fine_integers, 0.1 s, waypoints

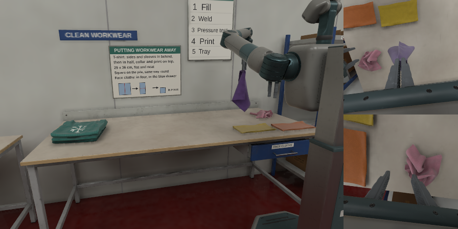R 697 -244 997, 0 0 -100, 100 0 0, 60. L 695 25 1224, -1 0 -100, 0 100 0, 5. Base. Camera -812 908 1285, 95 -19 -24, -20 -98 -2
69722,-24444,99693,-22161,-22262,-19,5979,69527,2472,122385,34,-31366,-32,453,0,0,0

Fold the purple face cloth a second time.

69698,-24372,99738,-22117,-22223,71,5979,69520,2472,122329,179,-31453,-74,396,47,44,0
